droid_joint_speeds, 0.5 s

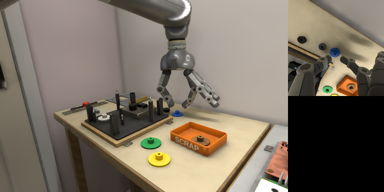R joints -21 51 -56 83 19 82 12, 667 -149 852, 0 0 -100, 23 -97 0, 25, tips 0 -25 176, 30 123 159, 0 23 178, -30 119 162. Torso joints 625. Camera 138 -383 1028, 79 56 -25, 57 -82 -7

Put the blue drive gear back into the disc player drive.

[0.01, 0.05, 0.04, 0.03, 0.07, -0.09, 0.01, 0.83, 0.000, 0.000, 0.000, 0.000, 0.000, 0.000, 0.000, 0.000, 0.000, 0.000, 0.000, 0.000, 0.000]
